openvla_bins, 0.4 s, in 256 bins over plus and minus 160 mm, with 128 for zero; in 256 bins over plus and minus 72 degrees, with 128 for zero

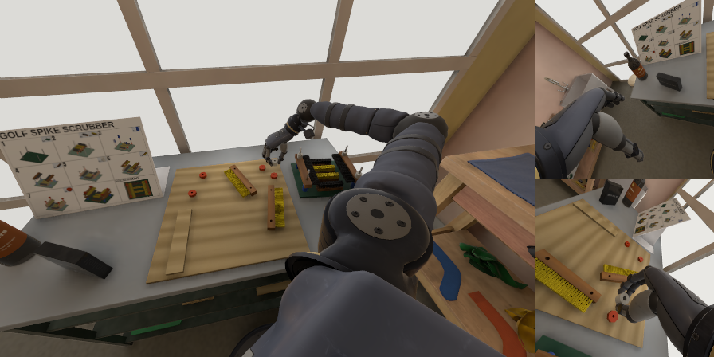R 30 -68 721, -1 71 70, -99 8 -8, 14, tips 15 33 124, 24 62 125, 6 62 125, -10 43 56, -22 41 51. L -463 176 21, 0 71 70, 79 43 -44, 96, tips 15 12 123, 21 -106 124, 4 -106 125, -13 -107 122, -28 -104 102. Base. Head -52 44. Camera 601, 0 -71 -70

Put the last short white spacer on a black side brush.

196 129 103 128 112 113 1 128 128 128 128 128 128 128 128 128 128 128 128 128 128 128 128 128 128 128 128 128 255 128 128 128 128 128 128 128 128 128 128 128 128 128 128 128 128 128 128 128 128
